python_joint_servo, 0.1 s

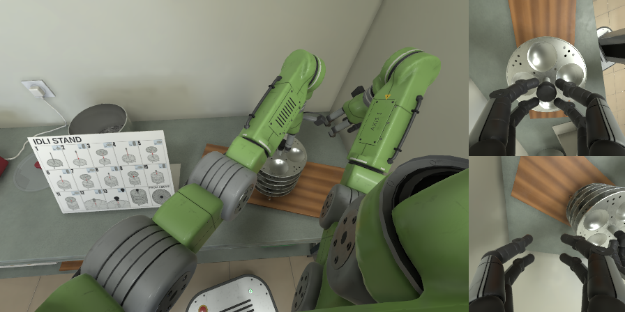R joints 46 -14 89 53 130 152 -11, 432 -484 289, 30 -1 -95, 2 100 0, 44, tips 18 -30 147, 18 30 146, -18 30 146, -18 -30 146. L joints -53 70 -6 43 129 136 145, 459 -307 251, 0 0 -100, -80 60 0, 24, tips 18 20 146, 18 -20 146, -18 -20 147, -18 20 146. Torso joints 760. Base. Camera 102 -27 796, 54 -18 -82, -32 -95 0
right.servo_j([0.798, -0.251, 1.551, 0.929, 2.266, 2.651, -0.192])
right.gripper.move(0.044)
right.move_thumb(0.018, -0.030, 0.147)
right.move_index(0.018, 0.030, 0.146)
right.move_middle(-0.018, 0.030, 0.146)
right.move_ring(-0.018, -0.030, 0.146)
left.servo_j([-0.928, 1.219, -0.096, 0.751, 2.244, 2.380, 2.526])
left.gripper.move(0.024)
left.move_thumb(0.018, 0.020, 0.146)
left.move_index(0.018, -0.020, 0.146)
left.move_middle(-0.018, -0.020, 0.147)
left.move_ring(-0.018, 0.020, 0.146)
torso.move(0.760)
base.move(0.000, 0.000, 0.000)

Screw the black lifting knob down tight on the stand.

right.gripper.move(0.043)
right.move_thumb(0.018, -0.029, 0.147)
right.move_index(0.018, 0.029, 0.146)
right.move_ring(-0.018, -0.029, 0.146)
left.servo_j([-0.926, 1.230, -0.103, 0.736, 2.255, 2.370, 2.532])
left.move_thumb(0.018, 0.021, 0.146)
left.move_index(0.018, -0.021, 0.146)
left.move_ring(-0.018, 0.020, 0.147)
